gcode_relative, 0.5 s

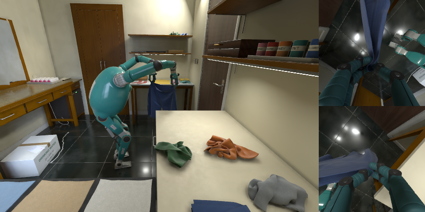R 619 -180 990, 13 -6 -99, 40 -91 11, 0, tips 0 -6 146, 12 1 146, -12 5 147. L 453 113 991, 1 6 -100, -94 -35 -3, 0, tips 0 5 146, 12 -8 146, -12 -8 148. Base. Camera -57 -1557 1347, 32 88 -36, 94 -34 1

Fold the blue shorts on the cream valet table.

T1 G91 G1 X32.8 Y-16.0 Z-4.5 A-1.2 B-0.6 C11.8 S0.5
T2 G91 G1 X-31.5 Y-58.0 Z-3.5 A-1.2 B-0.3 C11.9 S0.0
